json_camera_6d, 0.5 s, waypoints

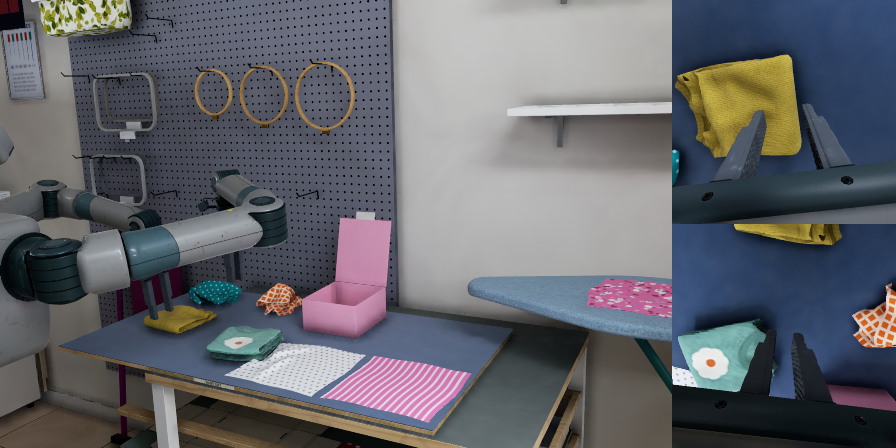R -278 144 1817, 4 98 19, 53 -19 83, 20. L -493 246 1868, 10 95 29, -53 30 -79, 46. Base. Camera 657, -4 -98 -20
{"right": {"position": [-0.278, 0.144, 1.817], "rotation": [-0.849, -0.065, 0.525, 0.527, -0.187, 0.829], "gripper": 0.020}, "left": {"position": [-0.493, 0.246, 1.868], "rotation": [0.841, 0.080, -0.535, -0.532, 0.300, -0.792], "gripper": 0.046}, "base": [0.000, 0.000, 0.000]}

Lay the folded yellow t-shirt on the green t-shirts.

{"right": {"position": [-0.278, 0.144, 1.817], "rotation": [-0.849, -0.065, 0.525, 0.527, -0.187, 0.829], "gripper": 0.020}, "left": {"position": [-0.491, 0.279, 1.875], "rotation": [0.841, 0.077, -0.536, -0.532, 0.304, -0.790], "gripper": 0.046}, "base": [0.000, 0.000, 0.000]}
